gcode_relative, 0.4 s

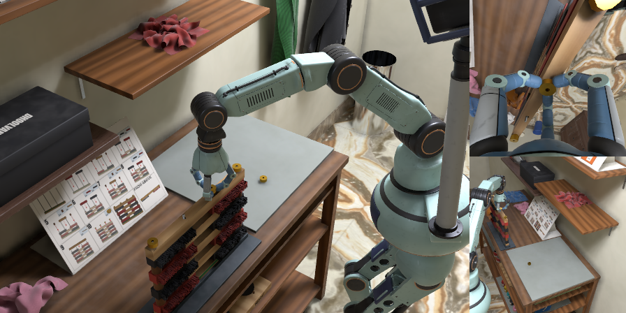R 536 286 285, 0 1 -100, -86 52 0, 20, tips 0 -19 132, 16 8 132, -15 9 132. Base. Camera 307 1406 1289, 12 -78 -61, -99 -14 -1

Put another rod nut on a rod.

G91 G1 X0.0 Y0.4 Z-0.2 A0.0 B0.8 C-50.9 S5.5
M100 (index) -0.6 1.4 -0.9
M100 (middle) 0.9 -0.3 -0.4
